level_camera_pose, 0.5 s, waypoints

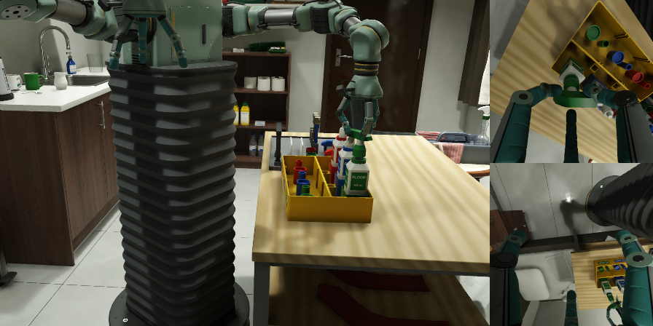R -211 87 963, 0 100 0, 66 0 75, 142, tips 0 -82 147, 71 41 147, -71 41 147. L 312 280 1130, 0 100 0, -92 0 40, 43, tips 0 29 146, 23 -11 145, -29 -17 146. Base. Camera 525, 0 31 95, 100 -1 0
R447522491500600500566500575142t500500500i500500500m500500500 L578570533500600500408500540043t500500500i500500500m500500500 B500500500

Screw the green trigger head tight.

L579565532500600500401500513048t500502500i505496502m500501501
